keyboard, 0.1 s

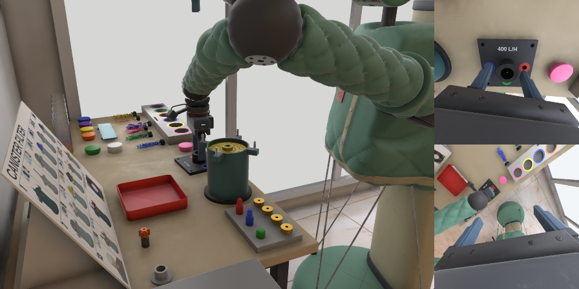R -64 22 1181, 0 100 -1, -2 1 100, 110. L -60 439 1043, 0 100 0, -28 0 96, 60. Base. Camera 481, 0 37 93, 100 1 0

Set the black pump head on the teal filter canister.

L> f1
